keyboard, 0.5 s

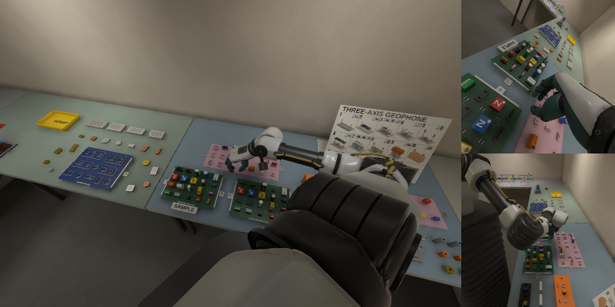R 24 648 424, -5 100 0, -99 -5 13, 17, tips 15 31 124, 24 63 125, 6 63 125, -10 40 65, -21 38 58. Base. Head -41 52. Camera 737, 0 79 62, 100 0 0

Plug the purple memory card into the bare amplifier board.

> a28 f9 w91 e48 j1 x1 ring 0 1 0 little -1 1 2
